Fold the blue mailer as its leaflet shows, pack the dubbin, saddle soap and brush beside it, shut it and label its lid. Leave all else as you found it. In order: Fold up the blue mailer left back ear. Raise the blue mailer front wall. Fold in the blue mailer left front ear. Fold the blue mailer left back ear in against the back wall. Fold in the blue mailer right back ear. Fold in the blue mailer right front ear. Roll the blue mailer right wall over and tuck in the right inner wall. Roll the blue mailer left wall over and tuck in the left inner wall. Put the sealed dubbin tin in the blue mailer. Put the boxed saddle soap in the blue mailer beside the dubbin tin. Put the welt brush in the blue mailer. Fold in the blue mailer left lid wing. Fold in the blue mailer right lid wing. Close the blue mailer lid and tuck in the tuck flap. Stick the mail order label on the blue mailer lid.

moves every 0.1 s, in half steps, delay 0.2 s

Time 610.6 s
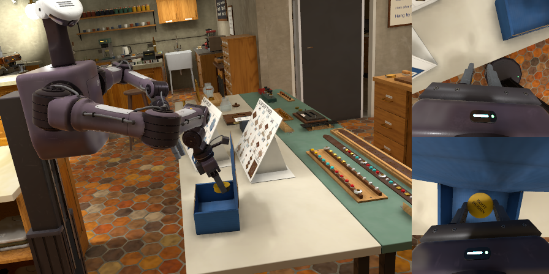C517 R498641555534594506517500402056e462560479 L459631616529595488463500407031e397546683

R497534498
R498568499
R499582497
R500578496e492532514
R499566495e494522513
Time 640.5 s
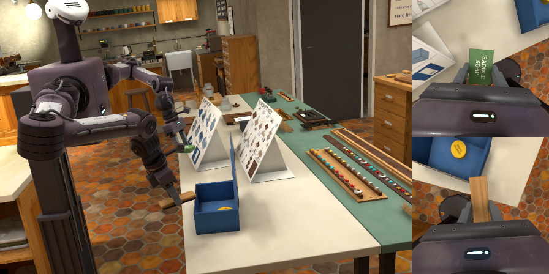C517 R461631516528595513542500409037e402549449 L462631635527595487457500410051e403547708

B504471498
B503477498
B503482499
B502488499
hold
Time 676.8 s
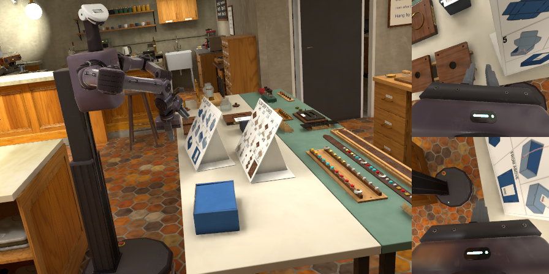C517 R444632680501594534600500498000e406543597 L460632783555582514478531408024e397554842

L551498547534530483500e465484507
L562500540535530481500e487498502
L570502531535530481500e511508497
L569508521536532482500
L574504512536532480500
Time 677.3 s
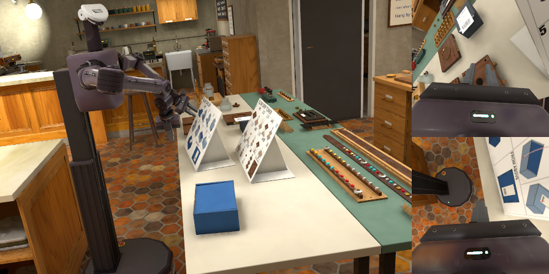C517 R444632680501594534600500498000e406543597 L474632797573566521463563431024e385551847

L573508507536532480500
L575508504536532480500
L574508501535532481500
L574508501536532482500
L573508500535532481500
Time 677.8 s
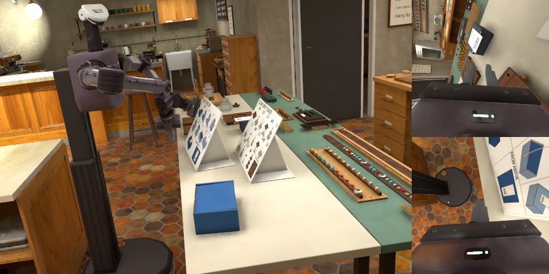C517 R444632680501594534600500499000e406543597 L494635801588545517461587468024e396556843

L548506499523522488500
hold
L499498497501502498500
hold
hold
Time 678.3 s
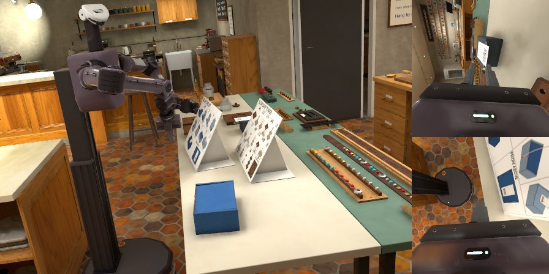C517 R445632680501594534600500498000e406543596 L509637802595532506469595498024e405560838

hold
hold
hold
L498498496
hold
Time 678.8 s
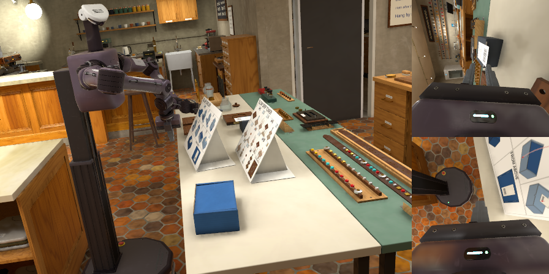C517 R444632680501594534600500498000e406543596 L509637802595531506469595498024e405560837

L497498498
hold
hold
L518516501500500500497
L538534507
L547542507
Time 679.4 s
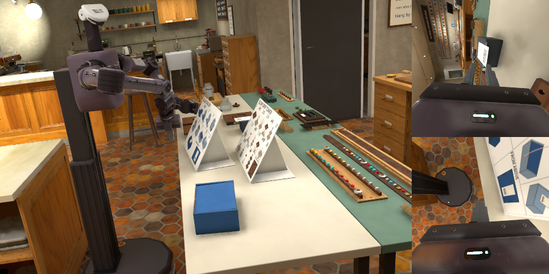C517 R444632680501594534600500498000e406543596 L509637801595531506469595498024e405560837

L547540507
L550534507
L549528504e537524459
L537516504
L527504502
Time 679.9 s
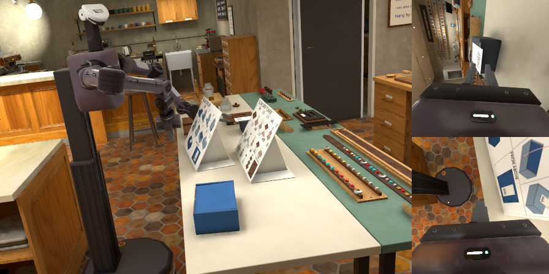C517 R444632680501594534600500499000e406543596 L522647803595531505469595498021e414568829

L522500502
L519498500
L511496502
hold
L498498499
